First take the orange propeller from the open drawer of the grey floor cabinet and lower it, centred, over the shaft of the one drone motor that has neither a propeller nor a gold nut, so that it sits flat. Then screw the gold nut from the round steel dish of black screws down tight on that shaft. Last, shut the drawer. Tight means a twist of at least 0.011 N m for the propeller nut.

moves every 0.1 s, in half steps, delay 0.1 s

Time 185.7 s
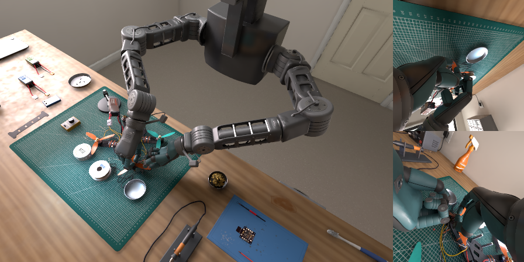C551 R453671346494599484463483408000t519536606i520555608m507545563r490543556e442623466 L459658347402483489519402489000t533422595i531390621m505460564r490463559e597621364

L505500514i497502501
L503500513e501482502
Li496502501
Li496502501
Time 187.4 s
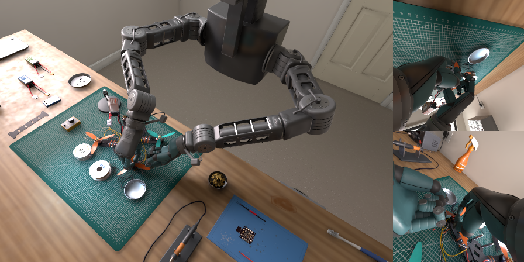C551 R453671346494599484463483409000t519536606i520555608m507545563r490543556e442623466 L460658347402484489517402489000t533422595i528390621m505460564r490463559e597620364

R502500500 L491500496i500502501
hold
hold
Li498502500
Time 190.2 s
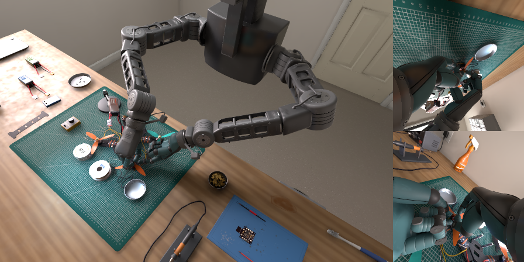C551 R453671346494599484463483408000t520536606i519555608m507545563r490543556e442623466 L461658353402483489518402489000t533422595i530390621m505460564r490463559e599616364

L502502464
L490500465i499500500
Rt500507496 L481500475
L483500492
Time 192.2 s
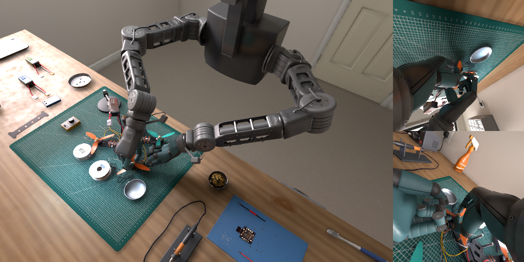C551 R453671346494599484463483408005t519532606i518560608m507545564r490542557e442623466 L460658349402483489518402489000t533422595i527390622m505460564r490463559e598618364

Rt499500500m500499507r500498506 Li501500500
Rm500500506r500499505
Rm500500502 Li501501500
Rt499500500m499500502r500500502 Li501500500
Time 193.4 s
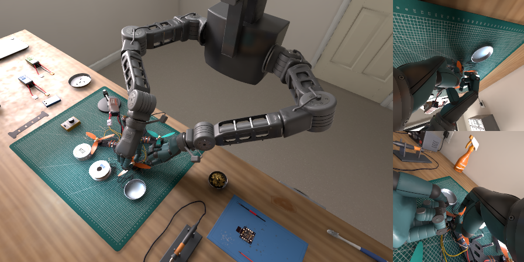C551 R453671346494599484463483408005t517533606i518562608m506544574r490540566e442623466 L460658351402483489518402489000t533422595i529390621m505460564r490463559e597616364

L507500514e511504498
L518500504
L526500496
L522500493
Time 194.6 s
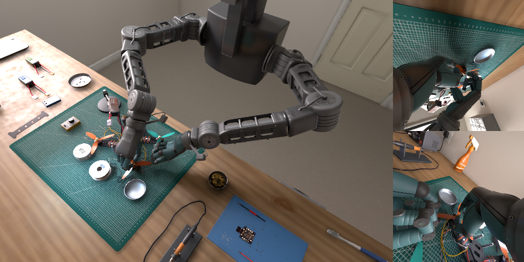C551 R453671346495599485463484408005t517533606i518562608m506544574r490540566e442623465 L465658352402483489519402489000t533422595i529390621m505460564r490463559e604617364

R500498498507498497500 L545498484
R496498499505500497500 L531494466
R496498499505500497500 L511490453
L492490457
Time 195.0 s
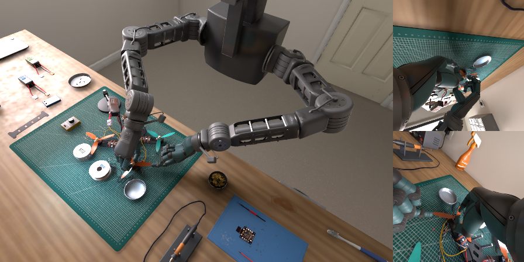C551 R453671346497599489463489408005t517533606i518562608m506544574r490540566e443623464 L473657347402483489518402489000t533422595i529390621m505460564r490463559e611621364

R498500500502500500500 L480492471
L467496492
R500504502 L457498506
L454498514
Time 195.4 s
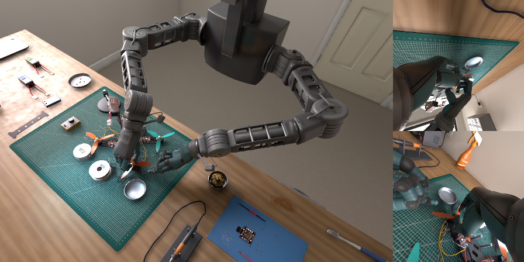C551 R453671346497599490463490408005t517533606i518562608m506544574r490540566e444623464 L468656343402483489518402489000t533422595i529391621m505460564r490463559e605623363

R498504500 L458500513
L475502509
L491500504
R502500500
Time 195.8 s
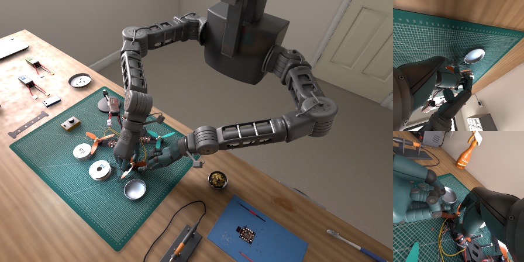C551 R452671346496599490463490408005t517533606i518562608m506544574r490540566e444623464 L461656345402483489519402489000t533422595i529391621m505460564r490463559e599622363

hold
hold
Rt500505500i501495500
hold
Rt500501500i501495500
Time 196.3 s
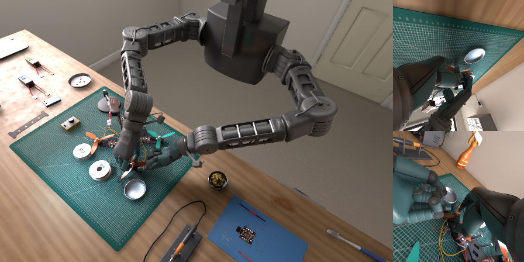C551 R452671346497599490463490408002t517534606i518560608m506544574r490540566e444623464 L461656345402483489519402489000t533422595i529391621m505460564r490463559e599622363

Rt500498500i500495500
Rt500500499i500497498
Rt501507496i501493495m500500497r500500498
Rt502513493i502490492r500500497
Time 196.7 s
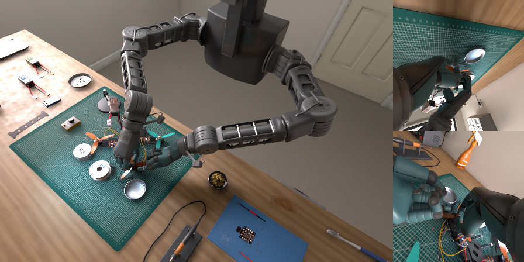C551 R452671346496599490463490408001t517534606i519556608m506544574r490540566e444623464 L461656345402483489519402489000t533422595i529391621m505460564r490463559e600622363

Rt502513493i502489493m500500497 L500500500
Rt502514493i503488494m500500497r500500497
Rm500500497r500500497
Rm500500497
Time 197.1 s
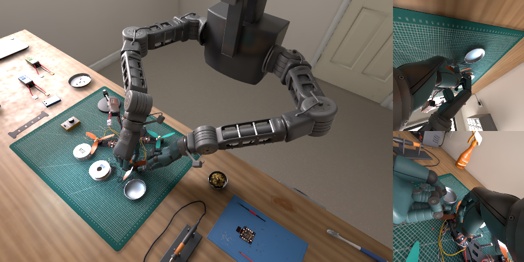C551 R452671346497599490463490408000t516536606i519555607m506544570r490540562e444623464 L461656345402483489519402489000t533422595i529391621m505460564r490463559e599622363

Rt503512493i502490494m500500497r500500497
Rt502508496i501494497m500500497
Rt502506497i501496498m500500497r500501497
Rt502507496i500494497m500500497
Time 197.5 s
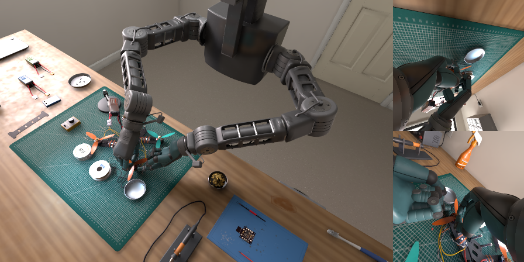C551 R452671346497599490463490408000t516536606i520555607m506544566r490540559e444623464 L461656345402483489519402489000t533422595i529391621m505460564r490463559e599622363

Rt502508496r500501498
Rt502510495i501492496m500501498r500501499
R502502500500508500500t503511494i501491495r500501499
R502502500500524500500t503512493i502490494r500501499
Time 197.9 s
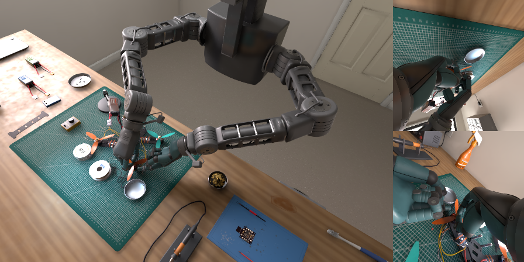C551 R452671346497599490463490408000t517536606i519555607m506545563r490542557e444623464 L461656345402483489519402489000t533422595i529391621m505460564r490463559e599622363

R502502500500536500500t503514492i502489493r500501499
R502502500500540500500
R502502500500540500500
R502502500500540500500i500488493
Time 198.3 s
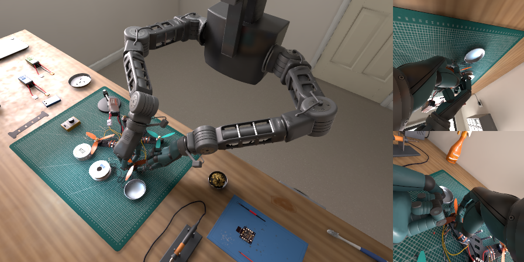C551 R452671347495599491445490417000t517536606i521555607m506545563r490543556e446622461 L461656345402483489519402489000t533422595i529391621m505460564r490463559e599622363

R502502499500540500500
R502502499500540500500
R502502500500540500500
R502502500500540500500
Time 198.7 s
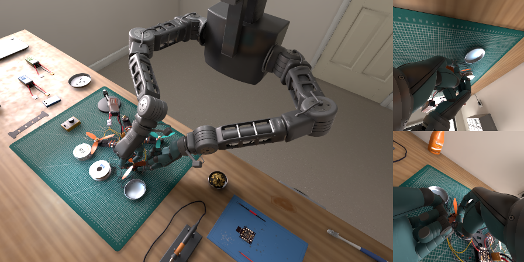C551 R452671347493599493422490438000t516536606i520555608m506545563r490543556e454621455 L461656345402483489519402489000t533422595i529391621m505460564r490463559e599622363

R500502500500532500500
R500502500500518500500
Li500499500
hold
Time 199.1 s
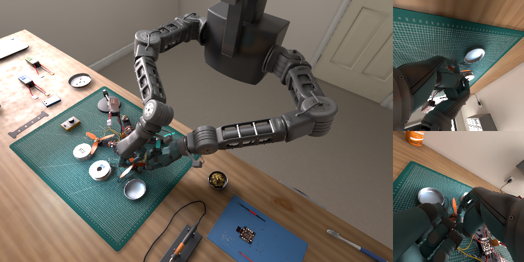C551 R452671347492600495413490453000t516536606i520555608m506545563r490543556e458621452 L461656345402483489519402489000t533422595i529391622m505460564r490463559e599622363

hold
hold
Rt505514492
R500502500500504500500
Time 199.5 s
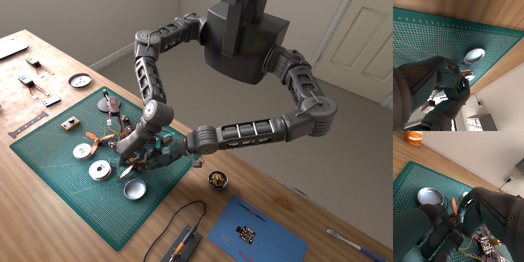C551 R452671347492600495412490453000t516536606i520555608m506545563r490543556e458621452 L461656345402483489519402489000t533422595i529390622m505460564r490463559e599622363

R500502500500516500500 Li500500499
R500502498500526500500
R500502498500532500500e538518476
R500504500500534500500
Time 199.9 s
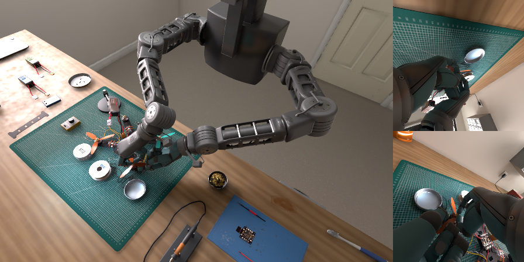C551 R452671347491600496407490466000t516536606i520555608m506545563r490543556e463622448 L461656345402483489519402489000t533422595i529391621m505460564r490463559e599622363

R500504500500534500500 Li500501500
R500504498500534500500
R500504498500534500500 Li499501501
R500504498500530500500
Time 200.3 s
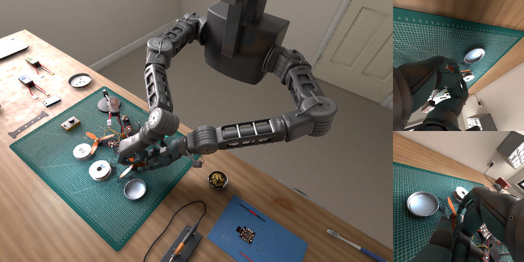C551 R453671347490600498401490488000t516536606i520555608m506545563r490543556e473624443 L461656345402483489519402489000t533422595i529392621m505460564r490463559e599622363

R500504500500518500500
Li499498500
Li499497499
Li499497499
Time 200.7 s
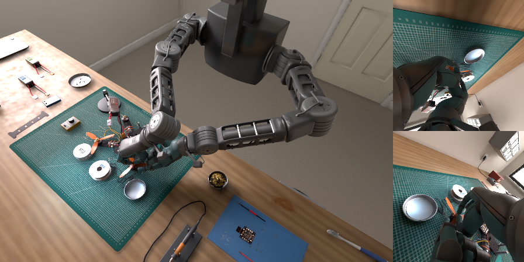C551 R453671348490600499401490496000t516536606i520555608m506545563r490543556e478625441 L461656345402483489518402489000t533422595i529391622m505460564r490463559e600622363

Rt506513492i501489493 Lm500499500
Rt506511494i501491495
R500500498t506510495i500492496 Li500498499
R499498498t506509495i500493496 Lm501500500
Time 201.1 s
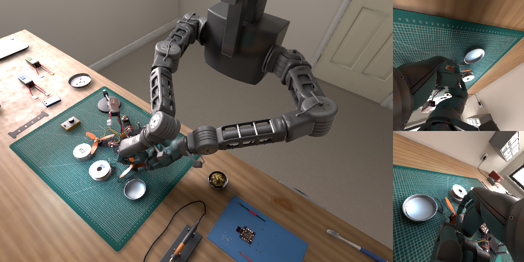C551 R453671348491600499401490496000t517536606i521555608m506545563r490543556e478625441 L461656345402483489518402489000t533422595i528390621m505459564r490463559e600622363

R499496498t504508496
Rt504507496i501495497
Rt503507496
hold
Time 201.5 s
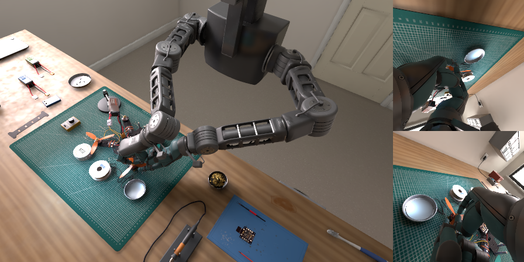C551 R453671348491600499401491496000t519536606i519555608m506545563r490543556e478625441 L461656345402483489518402489000t533422595i529389621m506459564r490463559e600622363

Rt502506496
Rt502506497i501496498 Lm499501500
L500500500i499500500
L503500505
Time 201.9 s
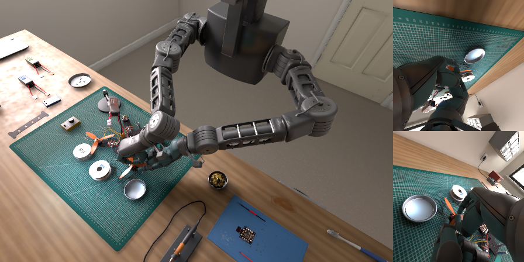C551 R453671347491600499401490496000t519536606i519555608m506545563r490543556e478625441 L461656345402483489519402489000t533422595i529389621m505460564r490463559e600622363

Rt501507496i500494497 L506500510i500501501
L507500514
L507500512
Li500499500
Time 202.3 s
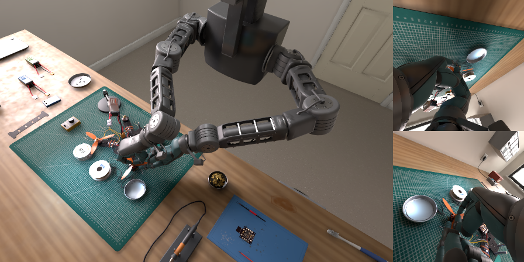C551 R453671347490600499401490496000t518536606i519555608m506545563r490543556e478625441 L462656347402482489519402489000t533422595i529390622m505460564r490463559e601619364

L501500502i499500500
Li499501500
hold
Li499500499
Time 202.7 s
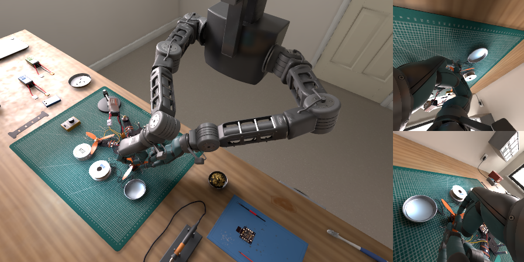C551 R453671347490600499401490496000t518536606i519555608m506545563r490543556e478625441 L463656347402483489519402489000t533422595i529391622m505460564r490463559e601619364

Rt502510495i501492495 Li499498499
R500504500t503514492i503488492m500500501r500500501
R500506500t503515492i503487492
Li500498499
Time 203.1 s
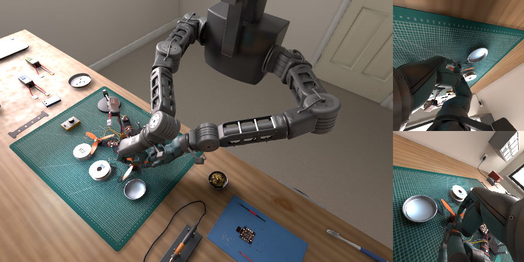C551 R453671347490600499401490496000t518536606i519555608m506545563r490543556e478625441 L463656347402483489519402489000t533422595i528390621m505460564r490463559e601619364

R500508500m500500499r500500499 L501502504
L502502509e497482503
L503500515e499478504
L502500517e499480504
L500500516e497482503
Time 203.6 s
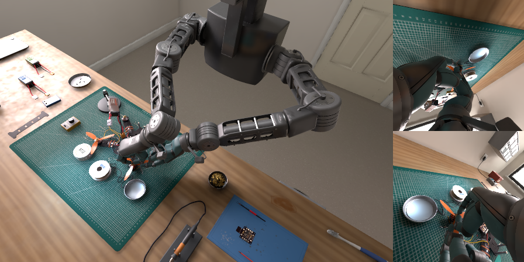C551 R453671347490600499401490496000t517536606i519555608m506545562r490543555e478625441 L463656349402482489519402490000t533422595i529391621m505460564r490463559e600615364

L498500516e495486503
L499500514e498492501
L500502508
hold
